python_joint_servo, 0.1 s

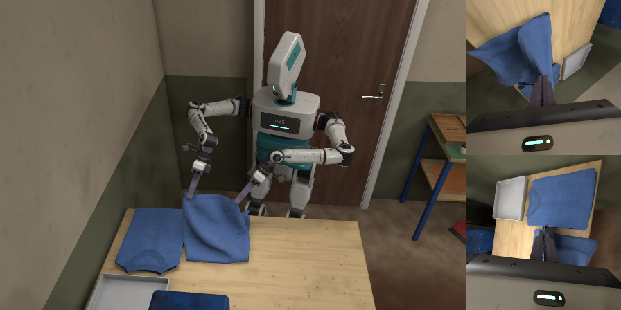R joints 111 31 -100 72 78 -79 -59, 684 -249 240, 53 -18 -83, -84 -24 -48, 4. L joints 98 21 -88 88 74 -54 -12, 619 -54 210, 55 -47 -69, 83 22 50, 3. Torso joints 295. Base. Camera 1670 354 1387, -72 -29 -63, -35 93 -3
right.servo_j([1.939, 0.534, -1.748, 1.254, 1.360, -1.380, -1.033])
right.gripper.move(0.004)
left.servo_j([1.708, 0.372, -1.538, 1.534, 1.293, -0.943, -0.203])
left.gripper.move(0.003)
torso.move(0.295)
base.move(0.000, 0.000, 0.000)

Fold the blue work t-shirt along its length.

right.servo_j([1.934, 0.562, -1.753, 1.310, 1.351, -1.391, -1.000])
right.gripper.move(0.000)
left.servo_j([1.676, 0.367, -1.567, 1.622, 1.180, -0.931, -0.074])
left.gripper.move(0.000)
